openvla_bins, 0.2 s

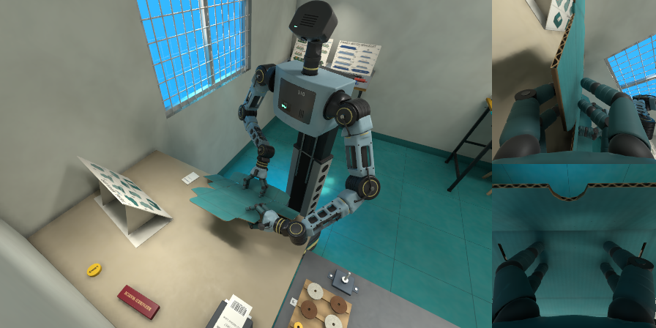R 40 142 1189, -29 94 19, 84 34 -43, 83, tips 19 -50 131, 19 50 131, -19 50 131, -19 -50 131. L 18 206 950, -77 -21 60, 17 -98 -12, 15, tips 19 17 130, 19 -15 129, -19 -14 129, -19 14 129. Base. Camera 1711, 0 -75 -67

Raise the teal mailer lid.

128 128 128 128 128 128 196 128 128 128 128 128 128 128 128 128 128 128 128 127 128 129 128 128 128 54 128 134 130 128 119 132 128 119 132 128 138 132 128 128 128
